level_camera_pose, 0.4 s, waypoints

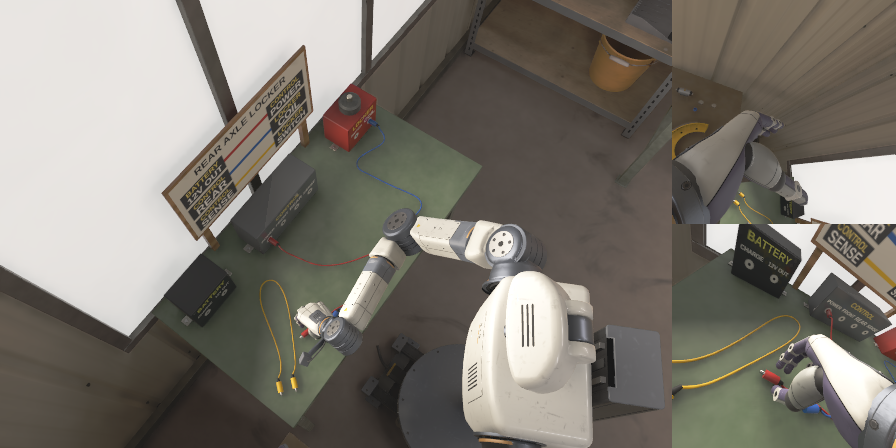R -128 1486 340, -10 99 -4, -64 -3 77, 26, tips 15 27 124, 24 67 126, 6 68 126, -10 40 66, -21 39 60. L -140 895 -29, -69 29 66, 55 -39 74, 96, tips 15 12 123, 21 -106 124, 4 -106 125, -13 -107 122, -28 -104 102. Base. Camera 2265, -3 92 40, 100 4 0
R468871335490599496436497577026t500500500i500500500m500500500r500500500l500500500 L465724243431529566555461574096t500500500i500500500m500500500r500500500l500500500 B500500500

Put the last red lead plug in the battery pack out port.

R468876335491599496436497577011t500508501i500490500m500491500
